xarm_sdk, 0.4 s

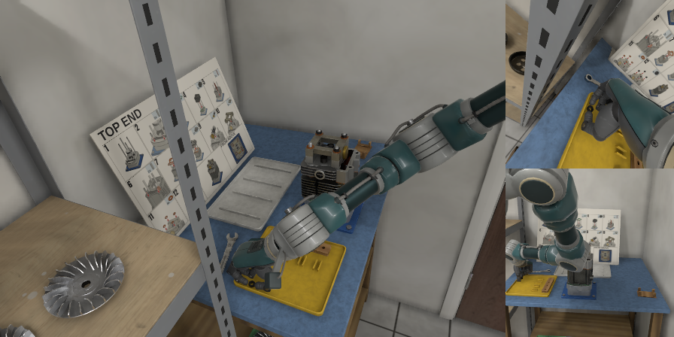R 580 82 800, 5 -1 -100, 100 3 5, 6, tips 17 32 106, 18 62 108, 6 43 75, -10 40 66, -22 39 59. Base. Camera 307 493 1443, 41 -72 -57, -90 -43 -10
arm.set_servo_cartesian([580.5, 81.7, 799.7, 177.2, 0.4, 91.8])
arm.set_gripper_position(53)
arm.move_thumb(17.3, 31.7, 105.9)
arm.move_index(17.9, 62.3, 107.7)
arm.move_middle(6.4, 43.1, 74.5)
arm.move_ring(-9.9, 40.1, 65.9)
arm.move_little(-21.5, 38.9, 59.3)
base.move(0.0, 0.0, 0.0)

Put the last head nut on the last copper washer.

arm.set_servo_cartesian([580.4, 81.6, 799.4, 177.2, 0.4, 91.8])
arm.set_gripper_position(13)
arm.move_thumb(17.3, 32.8, 106.1)
arm.move_index(18.1, 58.4, 108.0)
arm.move_middle(6.3, 43.2, 74.8)
arm.move_ring(-10.0, 40.2, 65.8)
arm.move_little(-21.3, 38.9, 59.2)
